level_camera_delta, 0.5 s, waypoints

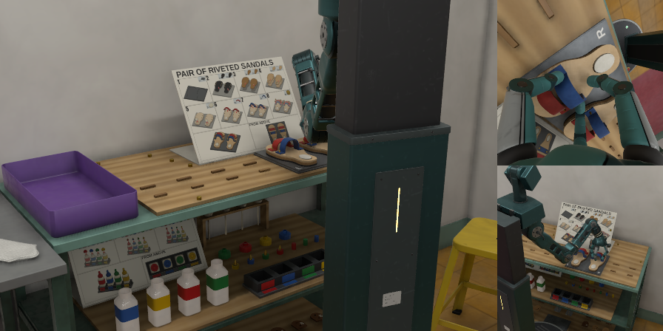R 229 566 1950, 14 97 -22, -46 -13 -88, 49, tips 0 -38 152, 19 11 153, -33 19 153. Base. Camera 636, 0 32 95, 100 1 0

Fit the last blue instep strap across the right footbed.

R500500500500500500523t500479499i500500500m487508500 B500500500
